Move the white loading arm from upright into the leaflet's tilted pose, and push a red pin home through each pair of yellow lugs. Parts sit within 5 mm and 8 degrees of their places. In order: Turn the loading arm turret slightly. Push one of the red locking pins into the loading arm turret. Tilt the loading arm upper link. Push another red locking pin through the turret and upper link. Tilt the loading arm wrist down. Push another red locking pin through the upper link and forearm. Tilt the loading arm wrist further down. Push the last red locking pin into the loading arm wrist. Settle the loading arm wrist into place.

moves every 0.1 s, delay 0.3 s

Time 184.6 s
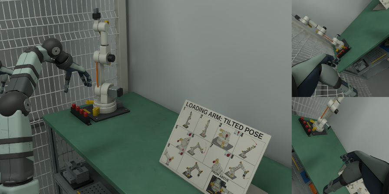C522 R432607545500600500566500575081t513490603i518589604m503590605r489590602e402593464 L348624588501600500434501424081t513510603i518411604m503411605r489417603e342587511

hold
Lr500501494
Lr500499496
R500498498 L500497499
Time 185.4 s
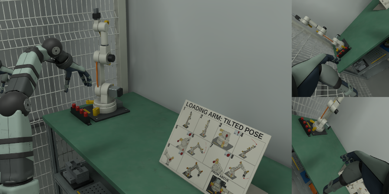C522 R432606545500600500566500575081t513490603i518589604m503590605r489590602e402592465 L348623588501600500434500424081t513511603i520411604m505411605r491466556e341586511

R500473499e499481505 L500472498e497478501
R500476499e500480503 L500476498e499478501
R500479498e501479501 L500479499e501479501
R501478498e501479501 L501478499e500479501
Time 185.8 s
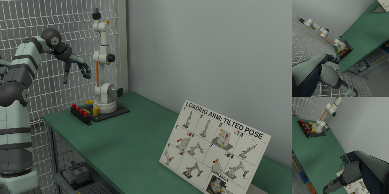C522 R432596545500600500566500575081t513490603i518589604m503590605r489590602e402584465 L348612588501600500434501424081t513511603i520411604m505411605r491466556e341577511

R501478498e500479501 L501477498e500479501
R500479498e500479500 L500478498e501479500
R499479498e501479500 L499479498e501479501
R500478498e501479501 L500478498e500479501
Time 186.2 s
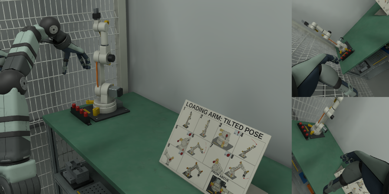C522 R432588546500600500566500575081t513490603i518589604m503590605r489590602e402577465 L349604588501600500434500425081t513511603i520411604m505411605r491466556e341570511

R500478498e501479501 L500478498e500479501
R500480498e501479500 L500480498e501479501
R500485498e502478497 L500485498e505480500
R501492498e502485498 L501491498e504487501
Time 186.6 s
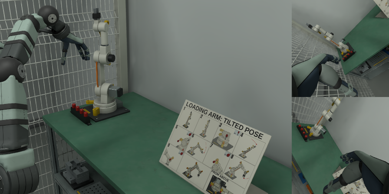C522 R432579545500600500566500575081t513490603i518589604m503590605r489590602e402568465 L348595588501600500434501425081t513511603i520411604m505411605r491466556e341561511

Re501495500
hold
L500499499
hold
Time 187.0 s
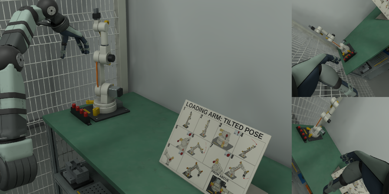C522 R432574545500600500566500575081t513490603i518589604m503590605r489590602e402559464 L348590588501600500434501424081t513511603i520411604m505411605r491466556e342553511

hold
B504502500
R500499497 B513507502
B525515503
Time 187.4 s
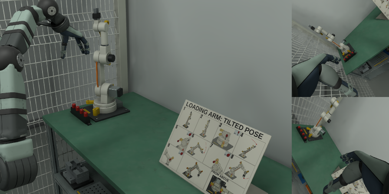C522 R432574546500600500566500575081t513490603i518589604m503590605r489590602e402559464 L348590588501600500434501424081t513511603i520411604m505411605r491466556e342554511

B536522505
B544526506
B550529506
B551530506
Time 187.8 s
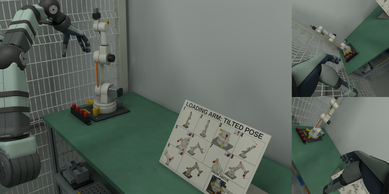C522 R433573555500600501565500576081t513490603i518589604m503590605r489590602e404559475 L349589597501600501435501424081t513511603i520411604m505411605r491466556e343554522

B549530506
B544526506
B536521505
B524514503
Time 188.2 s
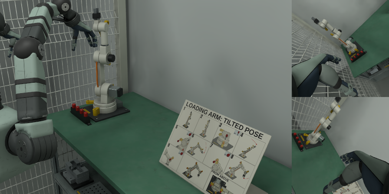C522 R436574584500600499564501577081t513490603i518589604m503590605r489590602e408559501 L351591624501600500436500423081t513511603i520411604m505411605r491466556e346554546

B512507501
hold
hold
hold
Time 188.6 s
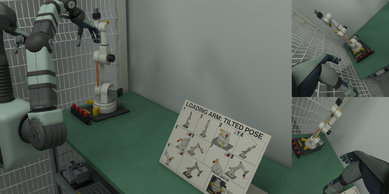C522 R436574597500600499563501578081t513490603i518589604m503590605r489590602e410559512 L351591637501600500437500422081t513511603i520411604m505411605r491466556e348553557

hold
hold
hold
hold
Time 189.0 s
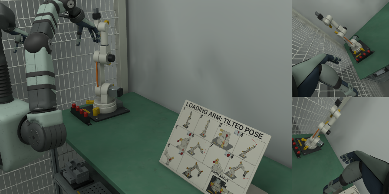C522 R436573595500600500563500578081t513490603i518589604m503590605r489590602e410559514 L351590635501600501437501422081t513511603i520411604m505411605r491466556e348554558

hold
hold
L505505503t500499500i500503501m500501500
L510513510500501500500t500496501i500507501m500504500e503501506
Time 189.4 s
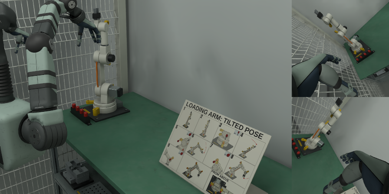C522 R436574597500600500563500578081t513490603i518589604m503590605r489590602e410559514 L351590636501600500437500422081t513511603i520411604m505411605r491466556e348554558

L517520517t500495501i500507501m500505500e507503510
L520524519500502500500t500493501i500505500m500505500
L522527520t500493501i500504500m500505500
L523528521501502500500t500495500i500504500m500505500
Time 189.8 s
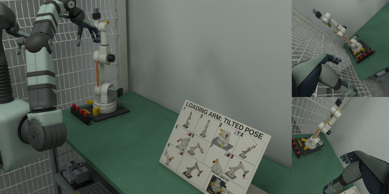C522 R436574596500600500563500578081t513490603i518589604m503590605r489590602e410559514 L354594639501600500437501423081t513508604i520417606m505413605r491466556e349554559

L523528522501502500500t500496500i500504500m500505500
L522528522500502500500t500496500i500504500m500505500
L522528522t500496500i500504500m500505500
L522528522501502500500t500496500i500504500m500505500
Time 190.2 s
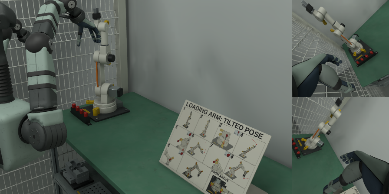C522 R436574596500600500563500578081t513490603i518589604m503590605r489590602e410559514 L364606649501600500434500425067t513500605i520422605m505419605r491466556e354557567

L523528522t500496500i500504500m500505500
L523528522501502500500t500496500i500504500m500505500
L523528522t500496500i500504500m500505500
L522528522500502500500t500496500i500505500m500505500
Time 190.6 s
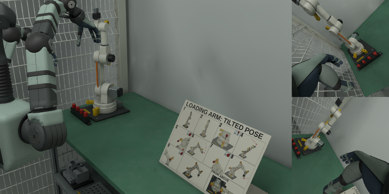C522 R436574596500600500563500578081t513490603i518589604m503590605r489590602e410559514 L375620660500600500432500426055t513495605i520428605m505426605r491466556e360563579

L523528522t500496500i500505500m500505500
L523528522501502500500t500496500i500505500m500505500
L523528522501502500500t500496500i500505500m500505500
L522528522t500496500i500505500m500505500
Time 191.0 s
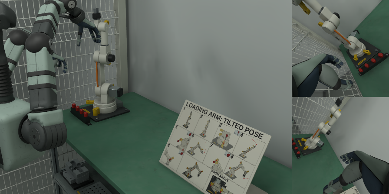C522 R436574596500600500563500578081t513490603i518589604m503590605r489590602e410559513 L384633670500600499430500428045t513491605i520434605m505433605r491466556e363571589

L522527522501502500500t500496500i500505500m500505500
L523527522t500496500i500506500m500505500
L523528522501502500500t500495500i500506500m500505500
L523528522t500495500i500506500m500505500
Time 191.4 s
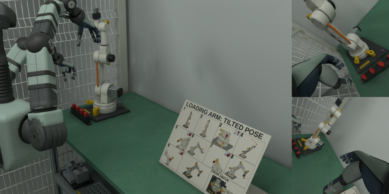C522 R436574596500600500563500578081t513490603i518589604m503590605r489590602e410559513 L393644679500600500429500430035t513487605i520439605m505438605r491466556e365579597

L523528522500502500500t500495500i500506500m500505500
L523529521500502500500t500495500i500506500m500505500
L519528517t500495500i500506500m500505500
L515526512501501499500t500495500i500506500m500505500
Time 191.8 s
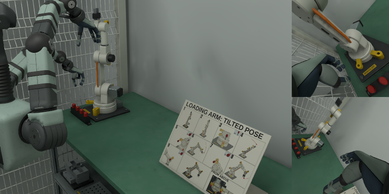C522 R436574596500600500563500578081t513490603i518589604m503590605r489590602e410559513 L403656689500600500427500432023t513481605i520446606m505444605r491466556e364593608

L509524507t500494500i500506500m500505500
L505524502t500494500i500506500m500505500
L504524498t500494500m500505500
L504524497t500494500m500505500
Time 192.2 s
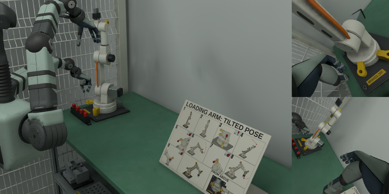C522 R436574596500600500563500578081t513490603i518589604m503590605r489590602e410559513 L411670697500600500425500433009t513474605i520454606m505451605r491466556e358621619

L503519498t499494500
L502514497500500500500t500494499
L501507497t501491497i499503499m500504498r500500499
Lt502485494i498506497m500507496r500500497
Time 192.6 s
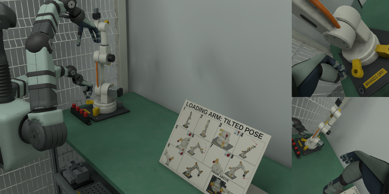C522 R436574596500600500563500578081t513490603i518589604m503590605r489590602e410559513 L412679698500600500425500433000t513469605i519459605m505457606r491466556e359627619

Lt501489496i499504498m500505497
L499498496t500497499i500501500m500501500r500500498
Lm499501500r500500498
Lt500497499r500500498
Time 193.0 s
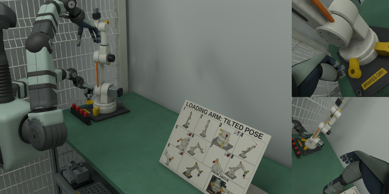C522 R436574596500600500563500578081t513490603i518589604m503590605r489590602e410559513 L413682698500600500425500433000t513464604i519459605m506459605r491466554e360630618

Li499503499r500499498
Lm500502499
L501498494501501500500
L501498490e502482499
L500499485500499500500
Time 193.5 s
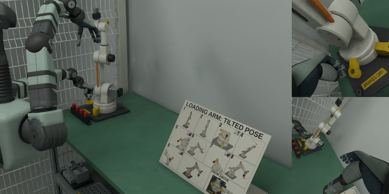C522 R436574596500600500563500578081t513490603i518589604m503590605r489590602e410559513 L412682698500600500425500433000t513465604i520458605m505459605r491465551e360630618

L497498480500497500500
L497498477500496500500
L499498474500495500500t503486494i497512495m499508496r500500501
L501498473500495500500t504475487i494518492m498513492r500500499
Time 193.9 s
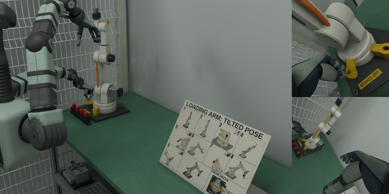C522 R436574596500600500563500578081t513490603i518589604m503590605r489590602e410558513 L413682695500600500426500433000t512465604i520458605m505458605r491465551e362622618

L503499472499495500500t504471483i492520490m498515490r500500498
L505499473499494501500t503476485i491516491
L506500474499494501500t503480487i492517491m499507495r500499498
L509500474499495501500r500499498
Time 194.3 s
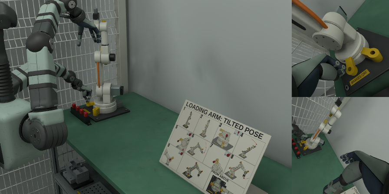C522 R437574596500600500563500578081t513490603i518589604m503590605r489590602e410558513 L413682685501600501432501427000t514455601i521460605m504466601r491465550e374603608

L513500475500496500500t502491495i497506497m500501500
L516501478500496500500r500500501
L516501482499496500500t504481488i496510494m499505497r500500501
L514501485499497500500t503486492i497508496m500502499r500499498
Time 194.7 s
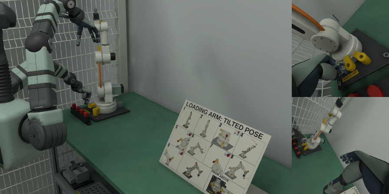C522 R436574596500600500563500578081t513490603i518589604m503590605r489590602e410558513 L414682678500600501438500421000t513454600i519463604m504467600r491464548e379598602

L511501488t501494497i499503499m500499502r500499498
L509501491500500500500t500502500i501499501m500495503r500499498
Lt499507502i502497501m500492504
Lr500501501
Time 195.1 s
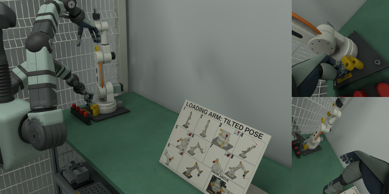C522 R436574596500600500563500578081t513490603i518589604m503590605r489590602e410559513 L418682672500600501444500417000t512455600i519463603m504467600r491463546e384596595

Lt498505501i502498501r500502503
Li502497501m499492505
L506500495r500501503
Li502497501
